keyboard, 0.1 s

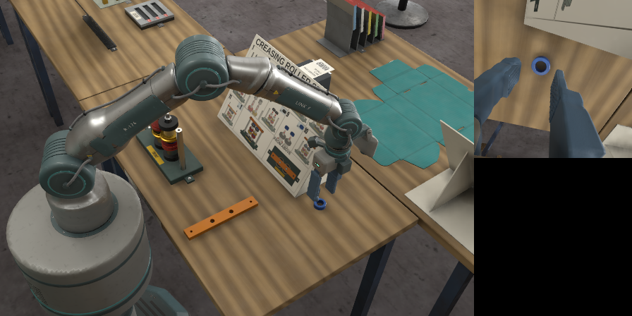R 249 1049 914, -2 100 0, 84 1 54, 46. Base. Camera 1111, 0 71 70, 100 0 0

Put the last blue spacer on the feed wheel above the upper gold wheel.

-
